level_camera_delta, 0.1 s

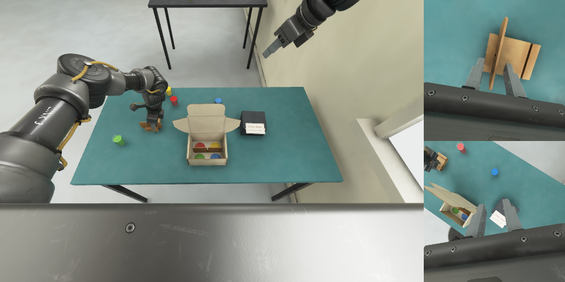R 186 290 494, -36 86 35, 70 -1 71, 30. L -303 672 487, -30 95 0, -1 0 100, 35. Base. Head 0 60. Camera 714, 0 87 50, 100 0 0

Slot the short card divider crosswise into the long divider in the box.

R500500500 L501500500500500500465
